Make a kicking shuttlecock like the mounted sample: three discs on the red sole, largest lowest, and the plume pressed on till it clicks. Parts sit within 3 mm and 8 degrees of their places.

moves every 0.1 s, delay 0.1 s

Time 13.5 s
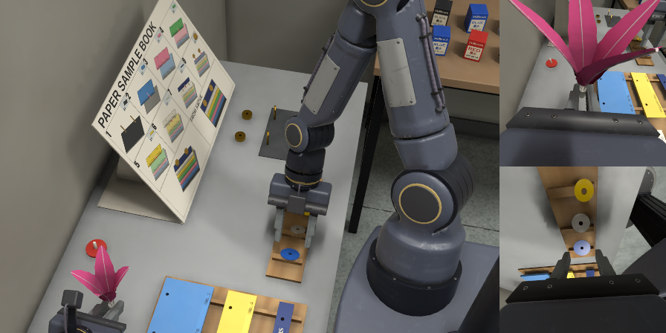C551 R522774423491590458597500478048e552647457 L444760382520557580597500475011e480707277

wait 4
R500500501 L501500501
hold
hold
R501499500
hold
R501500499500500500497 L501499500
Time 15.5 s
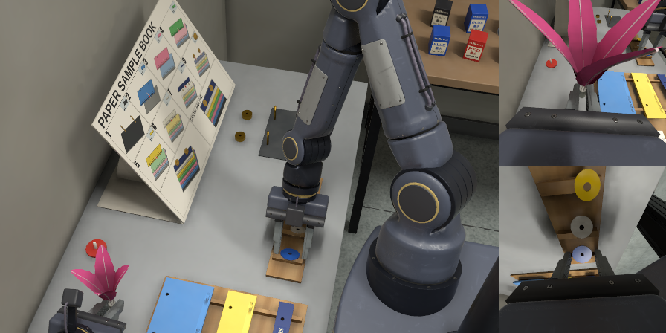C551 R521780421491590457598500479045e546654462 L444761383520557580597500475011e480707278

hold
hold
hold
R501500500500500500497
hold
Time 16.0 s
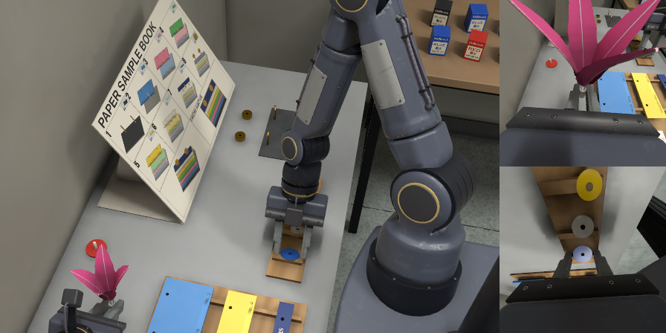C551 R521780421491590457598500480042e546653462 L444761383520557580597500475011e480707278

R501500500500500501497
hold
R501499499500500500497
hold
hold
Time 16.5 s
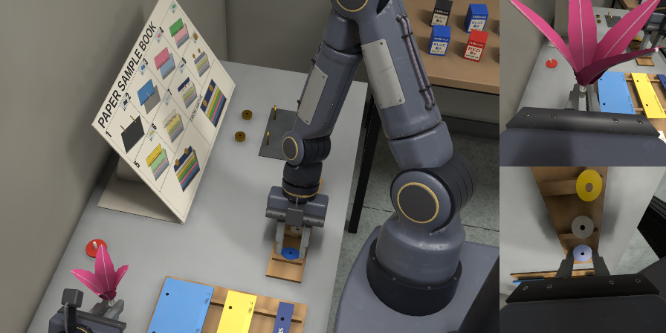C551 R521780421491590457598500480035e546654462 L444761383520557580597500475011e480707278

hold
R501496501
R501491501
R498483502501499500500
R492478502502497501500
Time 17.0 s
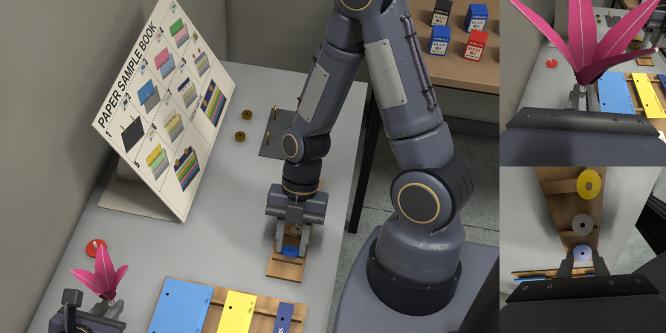C551 R521777421492590457598500481035e548650459 L444761383520557580597500475011e480707278

R477482498503491502500
R463491492505486502500
R453496490506483502500
R451496491507483503500
R451495494507483503500
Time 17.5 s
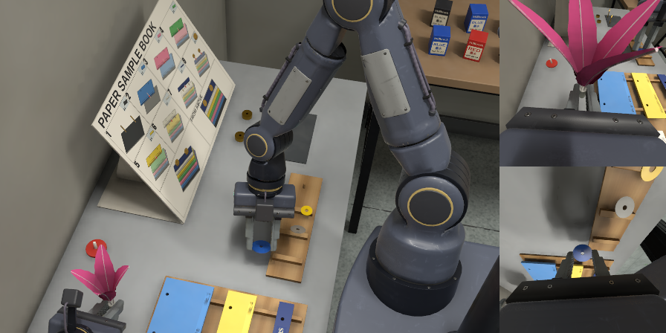C551 R504772419497593463600504501035e542647450 L444761383520557580597500475011e480707278

R451495495506483503500
R451495498506483503500
R451495499507483503500
R450496500507482503500
R451497502506483503500
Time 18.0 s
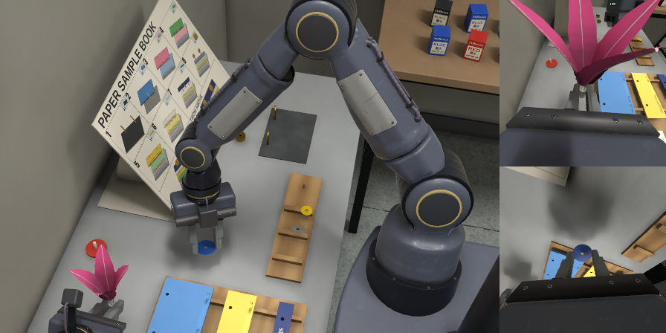C551 R478769416502597474594507533035e528651439 L444761383520557580597500475011e480707278

R450498504506483503500
R449498505507482504500
R450500507507482504500
R450501509507483503500
R452504511506483503500
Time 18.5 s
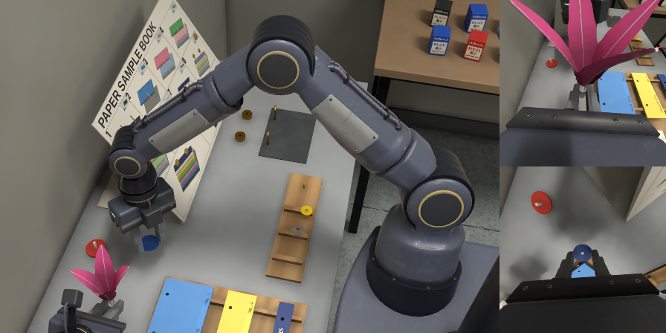C551 R452769418503599487578506562035e513661432 L444761383520557580597500475011e480706278

R451506513506483503500
R455509514506484503500
R461512513506485503500
R472513509505488503500
R482513505503492503500
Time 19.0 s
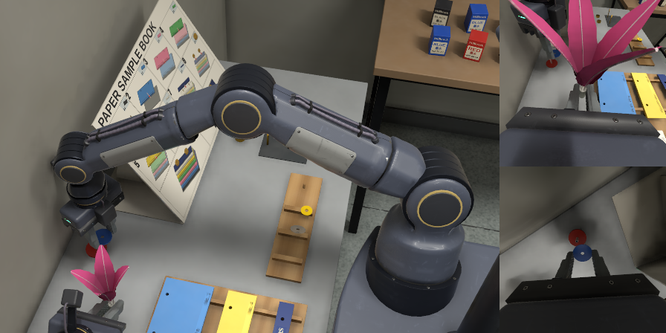C551 R428774424502600498557501582035e500681427 L444761383520557580597500475011e480706277

R492507502502496502500
R498502501
hold
hold
R501500499
R501501498
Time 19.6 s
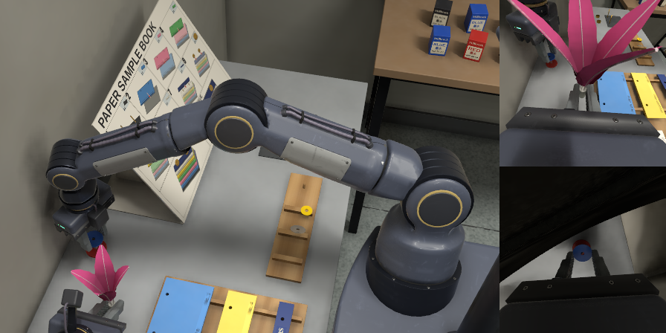C551 R425777425500600500553500585035e498687426 L444761383520557580597500475011e480706277

R501503498
R501505499
R501507500
R502508500
R502511500
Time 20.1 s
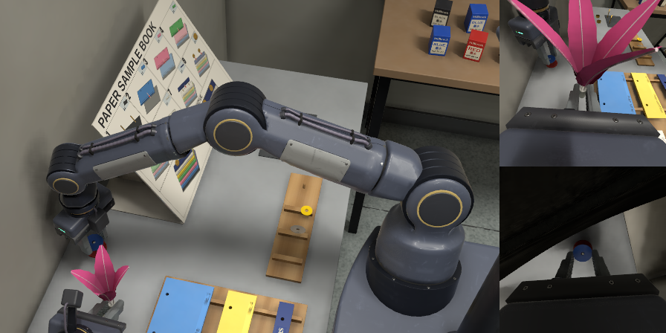C551 R425779424500600500553500585035e497688425 L444761383520557580597500475011e480706277

R501511501
R501506501
hold
hold
hold
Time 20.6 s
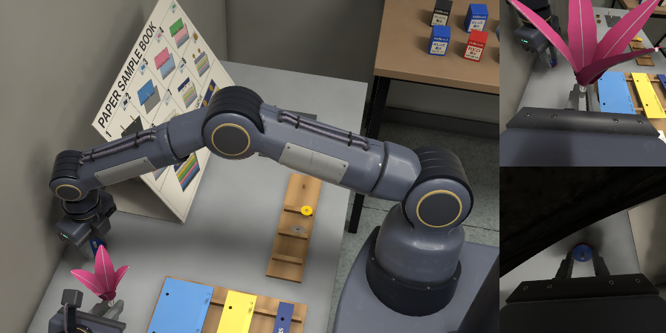C551 R425783424500600500553500585035e496691425 L444761383520557580597500475011e480706277

R501499500
R501499500500500500510
hold
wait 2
R501497500
R501485500
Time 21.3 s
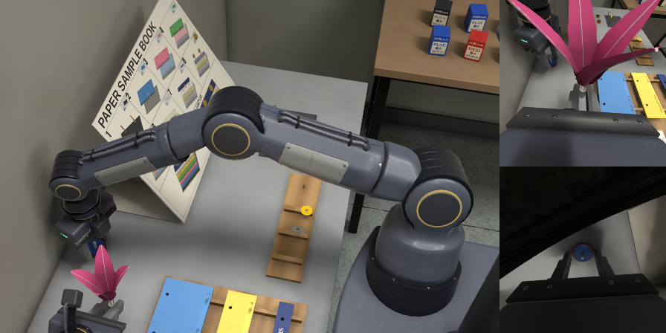C551 R425783424500600500553500585045e496691425 L444761383520557580597500475011e480706277

R504473499499501500500
R518472493497505499500
R535479487494510497500
R546488486492514497500
R551495490491515496500
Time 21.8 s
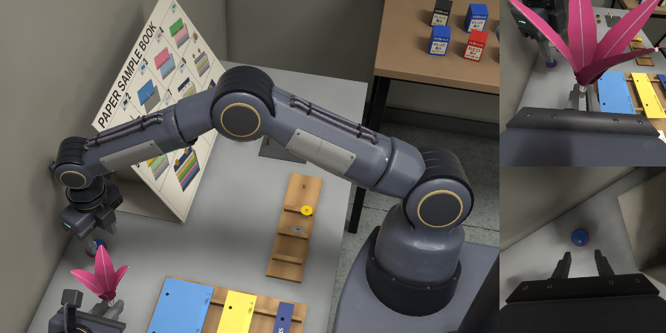C551 R434772421502600494561503579045e504674428 L444761383520557580597500475011e480706277

R552499495491515496500
R554499499491516496500
R553499504491516496500e527478526
R552499508491515496500
R552499511491516496500
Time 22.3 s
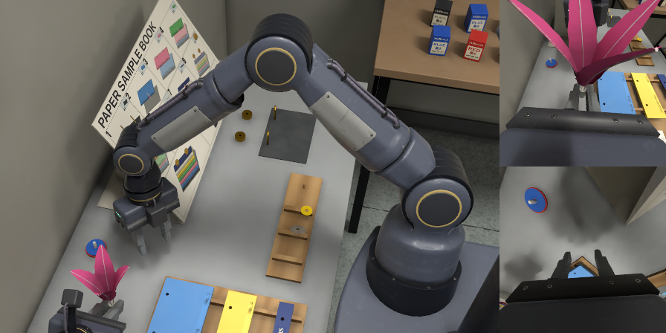C551 R458772420504598480579509560045e515662437 L444761383520557580597500475011e480707278

R551498512491516496500
R549498513491515496500
R550499516491516496500
R550499517491516496500
R548499516491515496500
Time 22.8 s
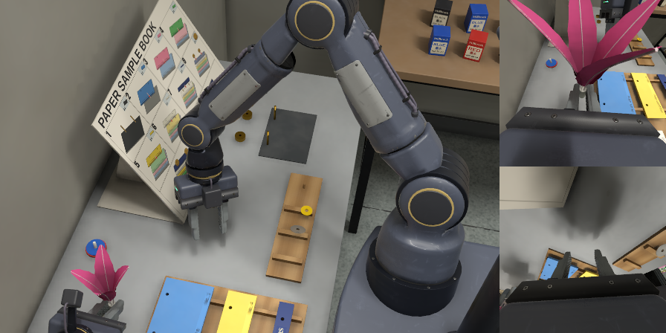C551 R484771427503593463594511533045e531654451 L444761383520557580597500475011e480707278

R548498515491515496500
R548498515491515496497
R548498515491515496500
R548499514491515496500
R544502511492514496500
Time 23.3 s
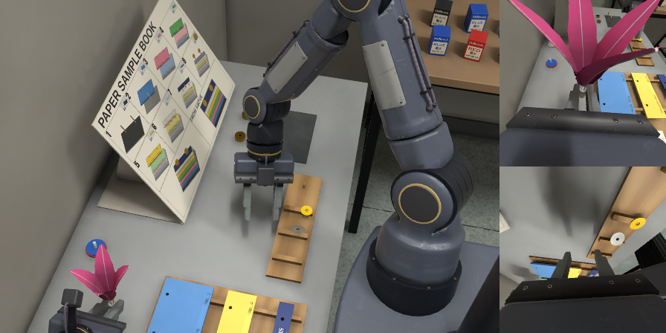C551 R509771436496586449600507504042e548651461 L444761383520557580597500475011e480707278

R538505508493513496500
R527509505494510497500
R517511503496507498500
R509508501
R503503500
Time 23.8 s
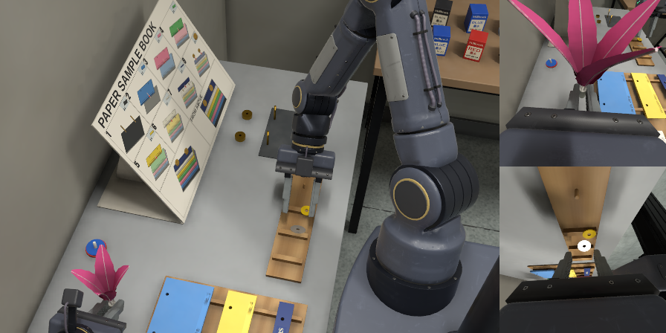C551 R526774440489579440599501483042e556653467 L444761383520557580597500475011e480707278

R500500500500500500500
hold
R501500499500500500497
R500505493499501500500
R498510488499503500500
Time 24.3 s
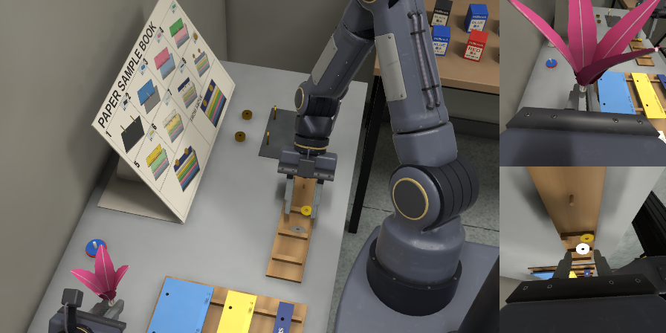C551 R526775440489579440598500482042e555655468 L444761383520557580597500475011e480707278

R498511488
R499509491
R500507494
R500505496
hold
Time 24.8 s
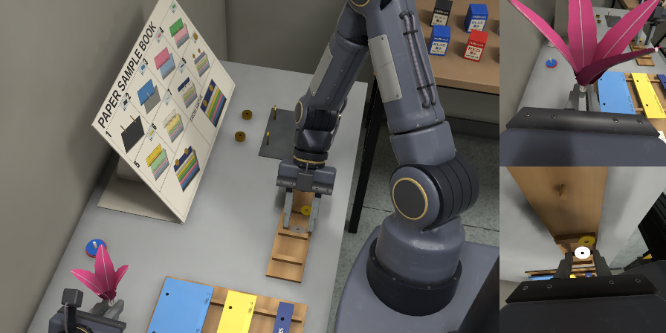C551 R525780436488579439598500479039e553658471 L444761383520557580597500475011e480707278

hold
hold
R500499500499500501497
hold
R501500499500500500500
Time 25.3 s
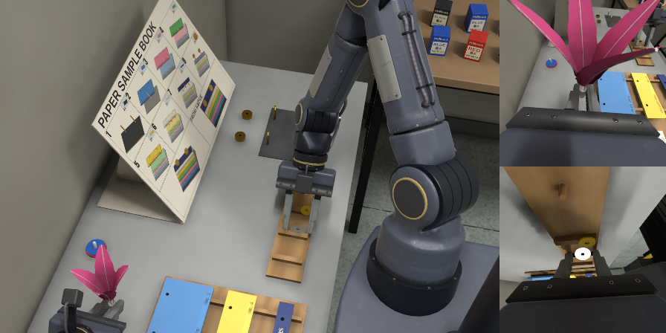C551 R525781435487578439598500479039e553659472 L444761383520557580597500475011e480707278

hold
R501499499
R501499500500500500497
hold
R501500500500500500497
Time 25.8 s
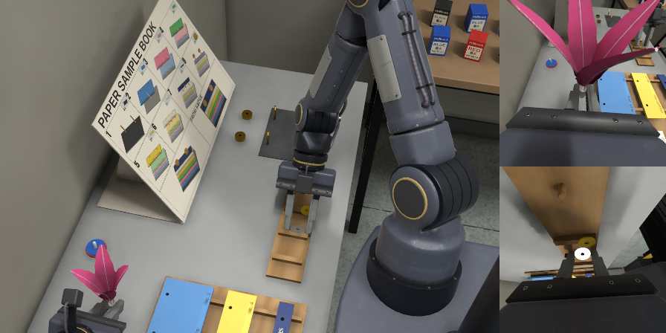C551 R525781435487578439598500479033e553659472 L444761383520557580597500475011e480707278

hold
R500499499500500500497
hold
hold
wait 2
R501496501
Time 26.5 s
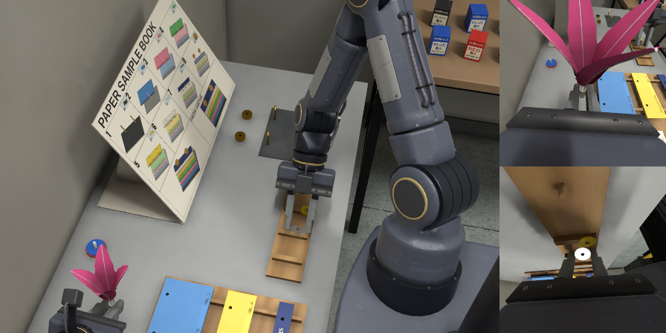C551 R525781435487578439598500479030e552659472 L444761383520557580597500475011e480707278

R501491502
R500483504
R497477504501498501500
R484482497504492502500
R470490488507487503500
